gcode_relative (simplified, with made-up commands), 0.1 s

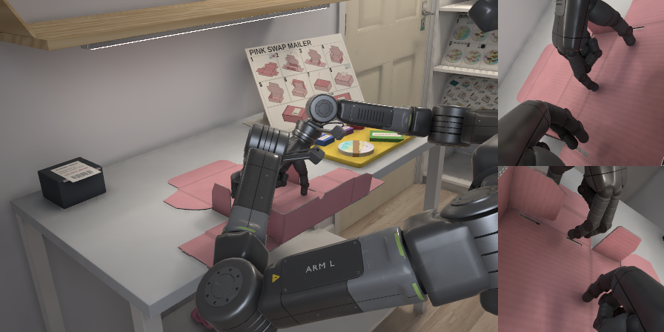R 609 -44 16, 1 0 -100, 35 94 1, 56, tips 15 -2 124, 14 94 125, 6 44 73, -10 40 64, -21 39 58. L 563 102 40, 6 9 -99, -82 57 0, 44, tips 15 -20 124, 23 -78 125, 6 -79 124, -10 -40 63, -21 -40 56. Base. Camera -94 749 549, 66 -64 -39, -71 -71 -5

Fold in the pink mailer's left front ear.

T1 G91 G1 X0.0 Y0.0 Z0.0 A0.0 B0.0 C0.0 S53.0
T2 G91 G1 X-7.9 Y23.6 Z1.0 A-0.7 B0.2 C5.0 S58.0
T2 M100 (thumb) -1.0 2.1 -0.1
